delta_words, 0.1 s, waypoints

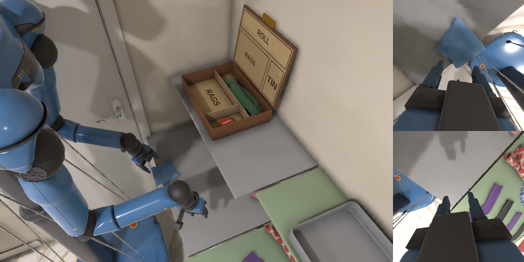R -45 1012 450, 24 97 10, 94 -21 -25, 45. L -283 1106 753, 27 96 12, -49 24 -84, 70. Base. Camera 1196, -4 75 65, 100 5 0

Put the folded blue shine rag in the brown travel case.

R right 0 ccw 1 L left 4 near 4 tipaway 3 cw 7 tipright 2 open 3 B500500500
